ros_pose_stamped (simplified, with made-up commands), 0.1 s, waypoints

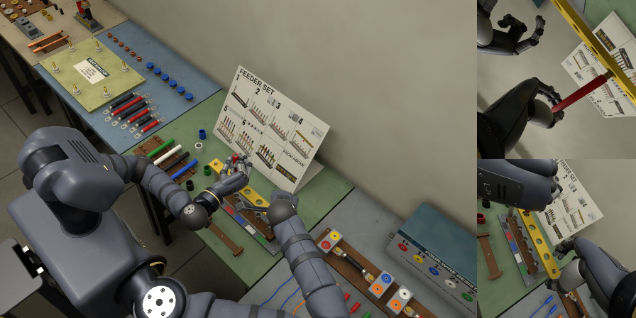R 480 -160 1002, 0 0 -100, 82 57 0, 50, tips 15 14 124, 24 79 125, 7 79 125, -10 40 66, -21 39 59. L 496 24 1084, 71 70 8, -70 71 -2, 11, tips 15 -34 124, 23 -59 125, 7 -60 125, -10 -42 56, -22 -42 51. Base. Camera 11 -491 2027, 42 43 -80, 72 -69 0
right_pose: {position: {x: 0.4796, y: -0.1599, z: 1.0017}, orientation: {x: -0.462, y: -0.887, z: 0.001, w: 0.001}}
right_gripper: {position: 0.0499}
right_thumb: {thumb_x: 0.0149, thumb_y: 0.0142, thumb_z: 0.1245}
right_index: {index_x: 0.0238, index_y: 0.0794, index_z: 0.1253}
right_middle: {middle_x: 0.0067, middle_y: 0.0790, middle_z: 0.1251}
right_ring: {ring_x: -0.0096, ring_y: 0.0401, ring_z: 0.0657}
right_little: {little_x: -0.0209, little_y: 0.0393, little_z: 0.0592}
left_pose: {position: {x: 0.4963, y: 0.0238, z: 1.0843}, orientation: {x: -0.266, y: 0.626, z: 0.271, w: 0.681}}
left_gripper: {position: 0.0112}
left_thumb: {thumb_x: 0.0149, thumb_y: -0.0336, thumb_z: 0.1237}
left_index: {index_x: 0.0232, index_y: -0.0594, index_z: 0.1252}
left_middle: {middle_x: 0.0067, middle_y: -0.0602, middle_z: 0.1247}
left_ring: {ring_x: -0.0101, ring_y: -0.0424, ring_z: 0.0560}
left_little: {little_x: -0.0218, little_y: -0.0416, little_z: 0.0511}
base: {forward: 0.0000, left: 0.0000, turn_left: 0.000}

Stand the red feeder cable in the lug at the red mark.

right_pose: {position: {x: 0.4788, y: -0.1597, z: 1.0017}, orientation: {x: -0.465, y: -0.885, z: 0.001, w: 0.001}}
right_gripper: {position: 0.0498}
right_thumb: {thumb_x: 0.0149, thumb_y: 0.0144, thumb_z: 0.1245}
right_index: {index_x: 0.0238, index_y: 0.0798, index_z: 0.1253}
right_middle: {middle_x: 0.0067, middle_y: 0.0800, middle_z: 0.1250}
right_ring: {ring_x: -0.0097, ring_y: 0.0403, ring_z: 0.0655}
right_little: {little_x: -0.0214, little_y: 0.0392, little_z: 0.0586}
left_pose: {position: {x: 0.4965, y: 0.0237, z: 1.0684}, orientation: {x: -0.263, y: 0.624, z: 0.274, w: 0.683}}
left_gripper: {position: 0.0000}
left_thumb: {thumb_x: 0.0179, thumb_y: -0.0570, thumb_z: 0.1144}
left_index: {index_x: 0.0212, index_y: -0.0469, index_z: 0.1204}
left_middle: {middle_x: 0.0053, middle_y: -0.0502, middle_z: 0.1206}
left_ring: {ring_x: -0.0102, ring_y: -0.0426, ring_z: 0.0557}
left_little: {little_x: -0.0208, little_y: -0.0400, little_z: 0.0529}
base: {forward: -0.0002, left: 0.0000, turn_left: 0.000}
